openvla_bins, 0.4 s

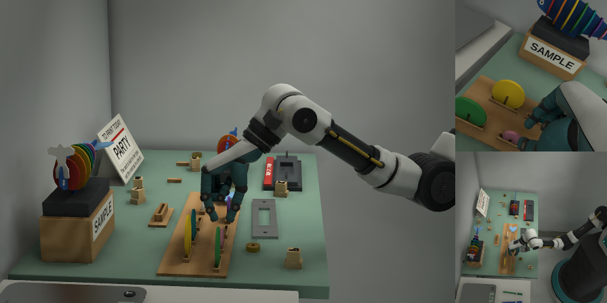R -10 111 1343, -4 100 2, -100 -4 8, 4, tips 15 33 125, 16 60 126, 6 44 74, -10 41 66, -21 39 59. Base. Camera 1326, 0 -96 -26

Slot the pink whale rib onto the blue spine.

128 145 133 126 128 127 0 128 132 128 129 123 128 128 128 128 128 128 128 128 128 128 128 128 128
